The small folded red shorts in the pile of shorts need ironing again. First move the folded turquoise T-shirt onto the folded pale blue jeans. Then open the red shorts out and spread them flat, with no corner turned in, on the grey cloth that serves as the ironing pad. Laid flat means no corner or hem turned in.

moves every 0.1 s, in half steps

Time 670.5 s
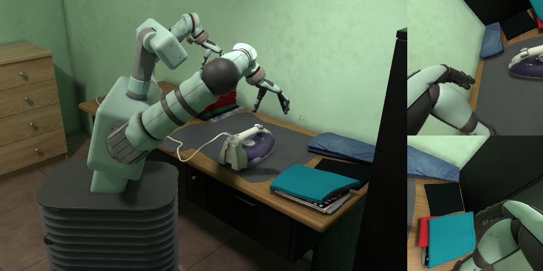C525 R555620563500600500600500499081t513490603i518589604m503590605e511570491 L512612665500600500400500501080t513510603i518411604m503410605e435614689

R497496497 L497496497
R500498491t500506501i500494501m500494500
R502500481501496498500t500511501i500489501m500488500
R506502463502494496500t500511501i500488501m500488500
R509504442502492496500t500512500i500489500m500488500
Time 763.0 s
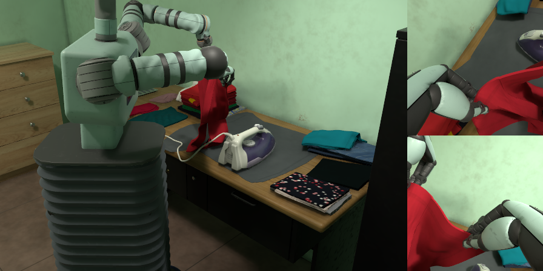C525 R521620634498586550581472551000t513536605i519545606m503542605e506571527 L507618664476595479420469449000t513467605i518458605m503459607e429560687

L497496501501502498500t506460474i496528483m502517489
L497496503502504495500t504465481i497523487m502515491
L493496506505506494500t503472487i497519491m502512493
Ri495467479 L490494508505508494500t501479492i498514494m501510495
L491494509503508493500t501484495i499510496m501508496
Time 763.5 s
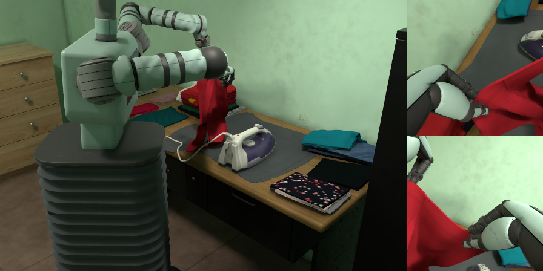C525 R521620634498586550581472551000t513536605i519545606m503542605e506571527 L506618666480596483416474453000t514469605i518458606m503458607e425561687

L491496509503508493500t500486496i498509497m501507496
L492496507505508494500t500488496i498508497m501507496
L494496504504506495500t500489497i498507498m501506497
Lt500490497
Lt500491498i500507498
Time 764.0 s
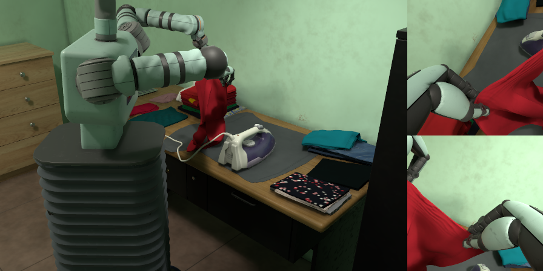C525 R521620634498586550581472551000t513536605i519545606m503542605e506571527 L506618668483598486412479457000t513470606i518457606m502459607e421564686

Lm501505497
Li499505498
Lt499492498
hold
hold
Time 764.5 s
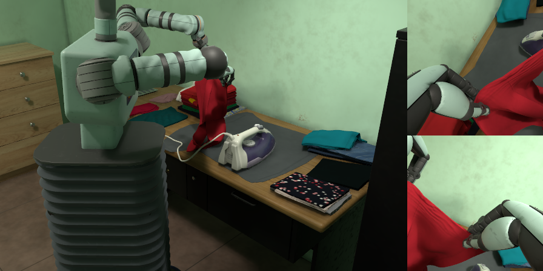C525 R521620634498586550581472551000t513536605i519545606m503542605e506571527 L506618668483598486412479457000t514469606i518455606m502459607e421564686

hold
Lt499493498
hold
hold
hold
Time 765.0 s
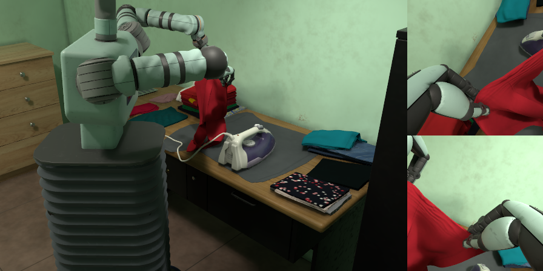C525 R521620634498586550581473551000t513536605i519545606m503542605e506571527 L506618668483598486412479457000t514469606i518455606m502459607e421564686

hold
hold
hold
hold
hold
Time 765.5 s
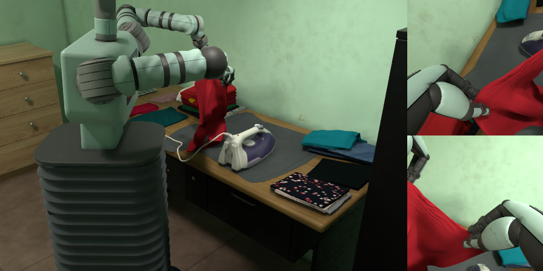C525 R521620634498586550581472551000t513536605i519545606m503542605e506571527 L506618668483598486412479457000t514469606i518455606m502459607e421564686

hold
hold
hold
hold
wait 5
L497494503501502498500
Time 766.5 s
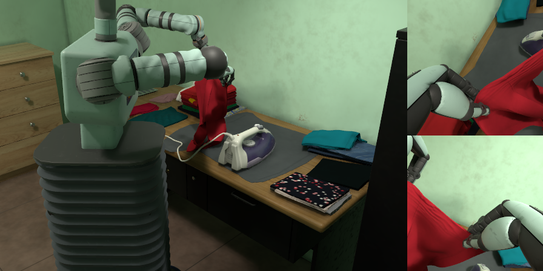C525 R521620634498586550581473551000t513536605i519545606m503542605e506571527 L506618668483598486412479457000t514469606i518455606m502459607e421564686

L494494504502502496500
L492496507503502493500
L491496511504504491500
L491494509503504493500
L493494506e486502498
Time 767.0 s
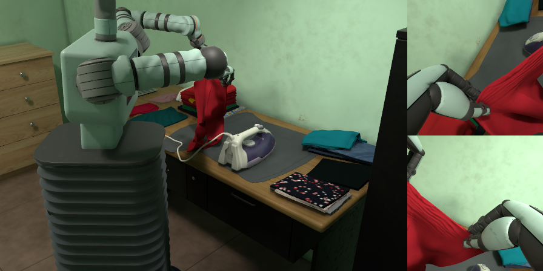C525 R521620634497586550581472551000t513536605i519545606m503542605e506571528 L504618671489599489410485459000t515470606i518455606m502459607e416566685

L495496502501502498500e492498498
Le494496499
hold
hold
hold
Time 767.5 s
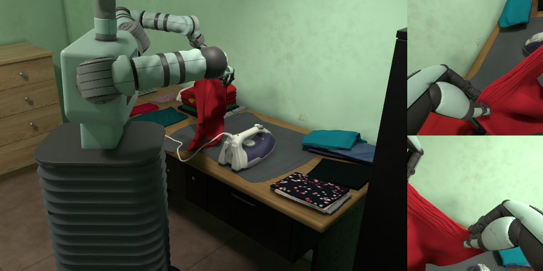C525 R521620634497586550581473551000t513536605i519545606m503542605e506571528 L504618671489599490410486459000t515470606i518455606m502459606e415566685

hold
hold
hold
hold
hold
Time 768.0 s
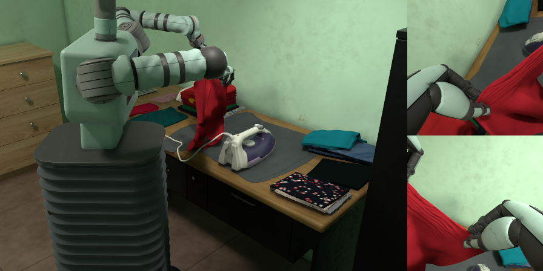C525 R521620634497586550581472551000t513536605i519545606m503542605e506571528 L504618671489599489410486459000t515470606i518455606m502459606e415566685

hold
hold
hold
hold
hold
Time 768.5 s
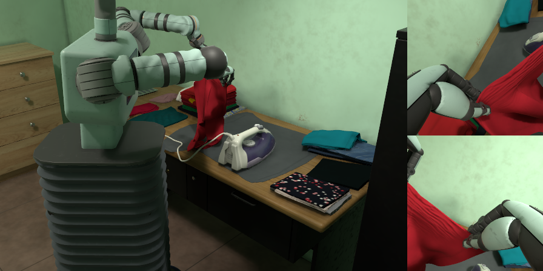C525 R521620634497586550581472551000t513536605i519545606m503542605e506571528 L504618671489599489410486459000t515470606i518455606m502459606e415566685

hold
hold
Ri495467479
hold
hold
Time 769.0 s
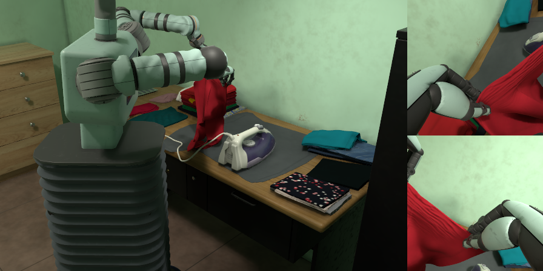C525 R521620634497586550581472551000t513536605i519545606m503542605e506571528 L504618671489599489410486459000t515470606i518455606m502459606e415566685

hold
hold
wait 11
R500492496 L502496495496500498500t498489497i499509497m502505498
R502488496499500497500 L508496488493498497500t500476490i498517493m502509495
R503480497498502495500 L513498482487498494500t503462479i497527486m502514492
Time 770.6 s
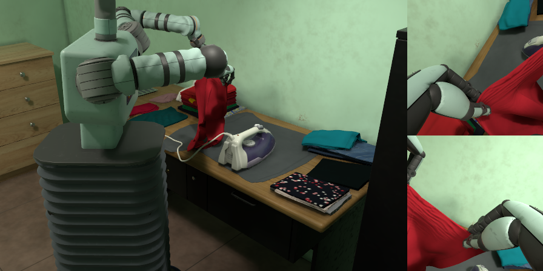C525 R521619634499587550581472551000t513536605i519545606m503542605e506570528 L506618670491599486410486459000t515470606i518457606m504460607e416566685

R503472497497502492500 L517500477480498491500t505454469i496532480m502518489
R503462499498500490500e497478503 L520500476474496490500m502517488
R504456500496500489500e496476505 L519500478472496489500e504492502
R506454501496500489500e492470507 L517500482472496489500e504484500
R506454501497500488500 L516500485470496488500e504488500
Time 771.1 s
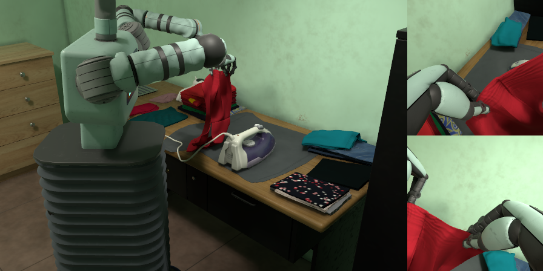C525 R524609635507588547578466552000t513536605i519545606m503542605e505563529 L512619664500592461410484460000t515468605i518458605m503461606e418564685

R506450501497500488500 L518496484470496488500e506494501
R509444500499502488500 L520490481470496488500e513494501
R511438501500502487500 L525482474469496490500e516492503
R511432501499502484500 L528476469469496490500m502515490e518492504
R512428499499502484500 L530472463470496488500
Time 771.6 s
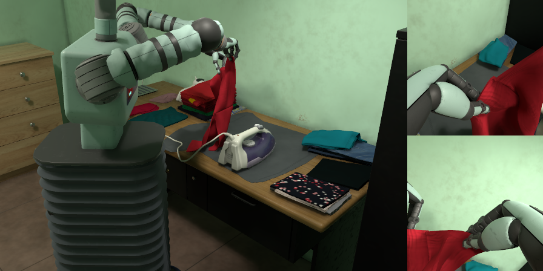C525 R527593635519587545574457551000t513536605i519545606m503542605e502553530 L519615657510577437410481462000t515468605i518458605m503461605e421562686

R513426500499502484500 L529468461472494489500
R512432499498502486500 L527468464474496490500
R507444499499502488500 L523474469477496492500
R504458500500500491500 L515480476483496494500e517490501
R503472499501500494500 L509486484488498497500
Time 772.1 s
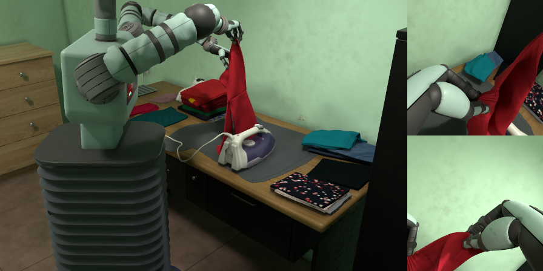C525 R531579636529585543570450551000t513536605i519545606m503542605e498543530 L526608649518561423410479463000t515468605i518458605m503461605e426560687

R501484498 L504492491
hold
L497496497501500498500
hold
hold
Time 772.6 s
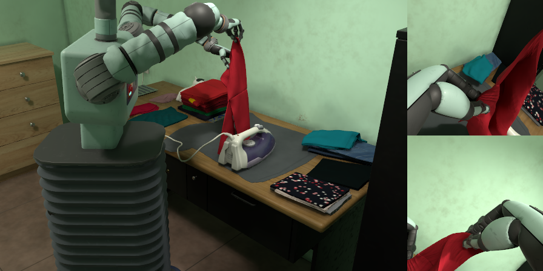C525 R531578636530585543570450551000t513536605i519545606m503542605e498543530 L527608648518560422410479463000t515468605i518458605m503461605e427560687

hold
L497496497
hold
L495496496
hold
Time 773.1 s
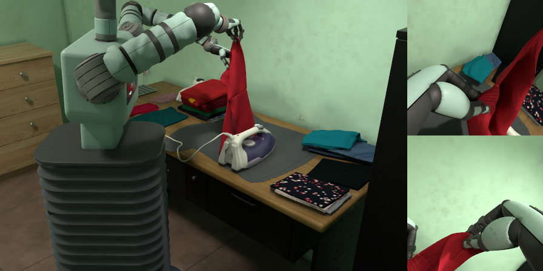C525 R531578636530585543570450551000t513536605i519545606m503542605e498543530 L526608648518560422409479463000t515468605i518458605m503461605e426560687

hold
hold
hold
hold
hold
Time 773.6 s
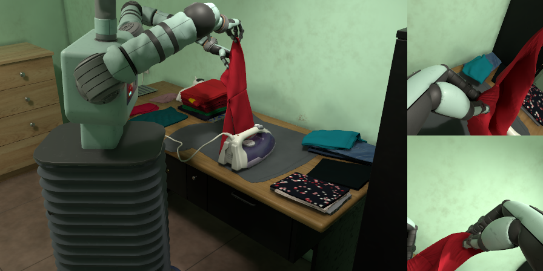C525 R531578636530585543570450551000t513536605i519545606m503542605e498543530 L526608648518560422410479463000t515468605i518458605m503461605e426560687

hold
hold
hold
hold
hold
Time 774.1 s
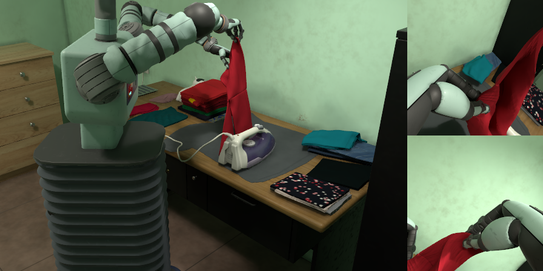C525 R531578636530585543570450551000t513536605i519545606m503542605e498543530 L526608648518560422410479463000t515468605i518458606m503461605e426560687

hold
hold
hold
hold
hold
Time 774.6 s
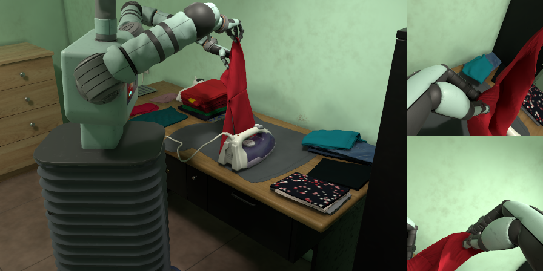C525 R531578636530585543570450551000t513536605i519545606m503542605e498543530 L526608648518560422410479463000t515468605i518458606m503461605e426560687

hold
hold
hold
hold
hold
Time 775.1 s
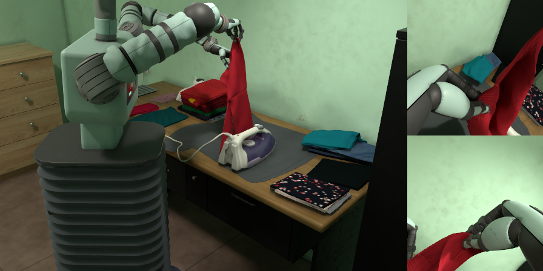C525 R531578636530585543570450551000t513536605i519545606m503542605e498543530 L526608648518560422410479463000t515468605i518458606m503461605e426560687

hold
hold
hold
hold
hold
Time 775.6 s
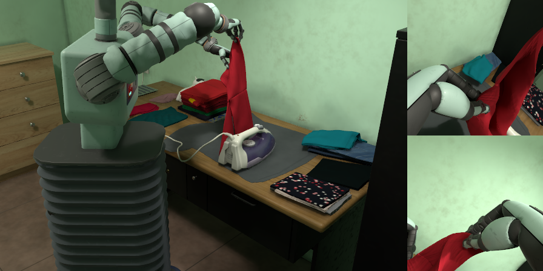C525 R531578636530585543570450551000t513536605i519545606m503542605e498543530 L526608648518560422410479463000t515468605i518458606m503461605e426560687

hold
hold
hold
hold
Lt504461475i496527484m502512492
Lt500480489i498510494m500498497
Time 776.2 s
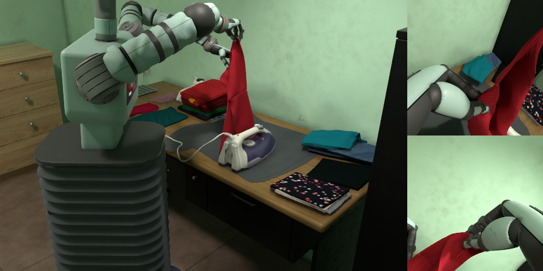C525 R531578636530585543570450551000t513536605i519545606m503542605e498543530 L526608648518560422410479463000t515468605i518458606m503461605e426560687

Lt498506499i500489500m500484501
Lt498516500i500482500m500480501
Lt498518500i502482499m501481500
Lt499514500i501487499m501487499
Lt500505500i500496500m500494500
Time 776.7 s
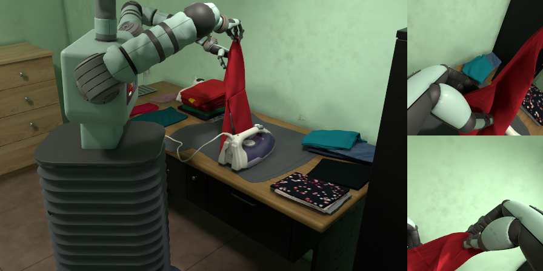C525 R531578636530585543570450551000t513536605i519545606m503542605e498543530 L526608648518560422410479463032t513483604i518438605m504439605e426560687

Lt500501500
hold
Lm500501500
hold
hold
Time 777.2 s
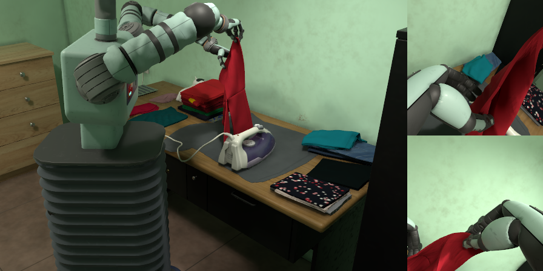C525 R531578636530585543570450551000t513536605i519545606m503542605e498543530 L526608648518560422410479463033t513484604i518438606m503438605e426560687

hold
hold
L497502497
L496510498
L496516498
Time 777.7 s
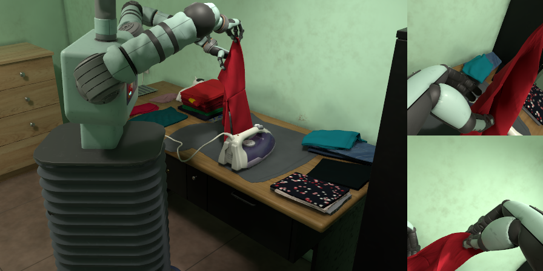C525 R531578636530585543570450551000t513536605i519545606m503542605e498543530 L526610648518560422409479463033t513484604i518438606m503438605e427560687

L495520498
L494522499e513490500
L494524499
L496522498
L496516498
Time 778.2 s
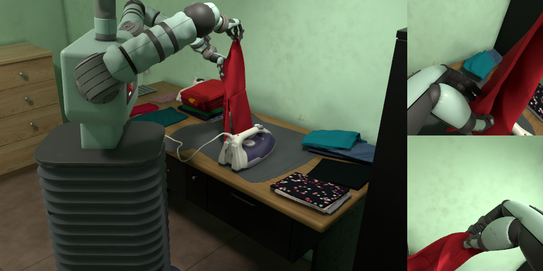C525 R531578636530585543570450551000t513536605i519545606m503542605e498543530 L526617648518560422409479463033t513484604i518438606m503438605e429559687

Ri495467479 L496506498
R497496497 L497500497
hold
hold
hold
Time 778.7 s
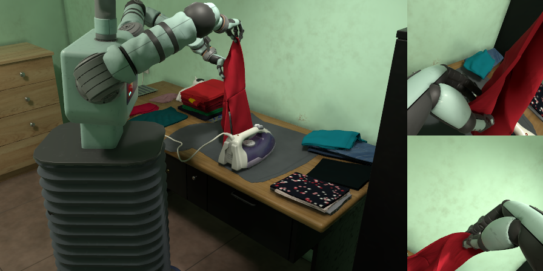C525 R531578636530585543570450551000t513536605i519544606m503542605e498543530 L526618648518560422410479463033t513484604i518438606m503438605e430559687

hold
hold
hold
hold
hold
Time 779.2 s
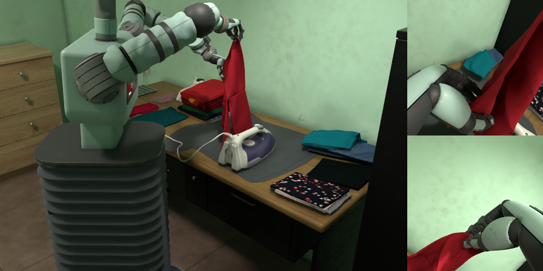C525 R531578636529585543570450551000t513536605i519544606m503542605e498543530 L526618648518560422410479463033t513484604i518438606m503438605e430559687

hold
hold
hold
hold
hold
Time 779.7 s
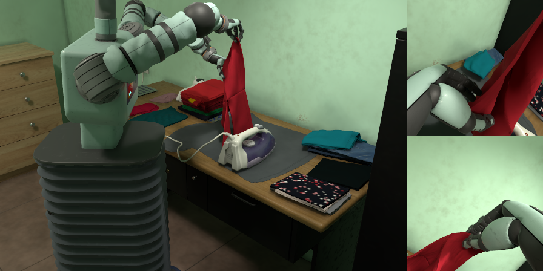C525 R531578636530585543570450551000t513536605i519544606m503542605e498543530 L526618648518560422410479463033t513484604i518438606m503438605e430559687

hold
hold
hold
hold
hold
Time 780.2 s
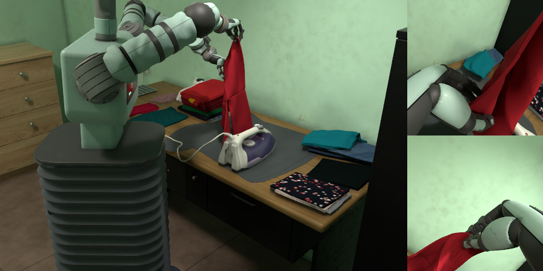C525 R531578636530585543570450551000t513536605i519544606m503542605e498543530 L526618648518560422410479463033t513484604i518438606m503438605e430559687

hold
hold
hold
hold
hold
